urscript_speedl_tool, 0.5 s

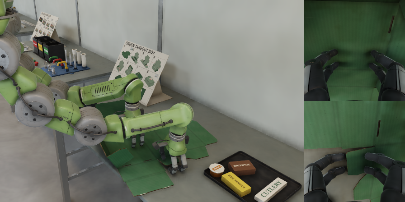R 84 716 950, -9 97 21, -38 -22 90, 44, tips 18 -29 131, 18 31 131, -18 31 131, -18 -31 131. L -72 705 1117, 1 100 0, -39 1 92, 81, tips 18 48 147, 18 -49 146, -18 -49 146, -18 48 146. Base. Camera 1522, 1 42 91, 100 -1 0

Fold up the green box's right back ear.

speedl(in_tool([-0.001, 0.074, -0.034, 0.00, 0.00, 0.00]), a=5) # right
rq_move(162) # right
set_thumb([0.000, 0.000, 0.000]) # right
set_index([0.000, 0.000, 0.000]) # right
set_middle([0.000, 0.000, 0.000]) # right
set_ring([0.000, 0.000, 0.000]) # right
speedl(in_tool([0.000, 0.001, 0.000, 0.00, 0.00, 0.00]), a=5) # left
rq_move(85) # left
set_thumb([0.000, 0.000, 0.000]) # left
set_index([0.000, 0.000, 0.000]) # left
set_middle([0.000, 0.000, -0.001]) # left
set_ring([0.000, 0.000, 0.000]) # left
set_base([0.000, 0.000, -0.002])
